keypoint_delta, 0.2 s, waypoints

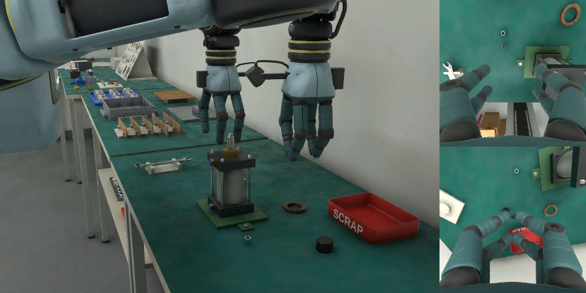R 127 195 624, 0 100 0, -13 0 99, 5, tips 19 -10 130, 19 10 131, -19 6 129, -19 -6 129. L 1 223 841, 0 100 -1, 36 -1 -93, 62, tips 18 38 131, 19 -40 131, -19 -41 131, -19 40 131. Base. Camera 359, 0 29 96, 100 1 0

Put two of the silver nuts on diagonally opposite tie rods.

R502498499498499502500500493t500509496i500485493m500490495r500509495 L500557518495500523511499482t500488500i500512500m500512500r500488500
